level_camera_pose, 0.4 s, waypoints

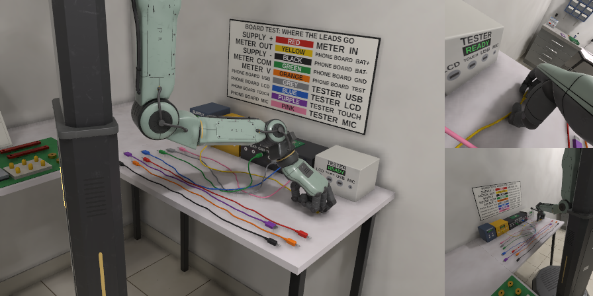R 282 643 1133, 9 98 17, 80 3 -60, 18, tips 23 30 129, 23 83 130, 8 53 89, -13 49 80. Base. Camera 643, 1 38 93, 100 -3 0
R570661533509598517580503440018t500500500i500500500m500500500r500500500 B500500500

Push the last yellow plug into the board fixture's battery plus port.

R570653534513598514562503421019t499499500m499500501
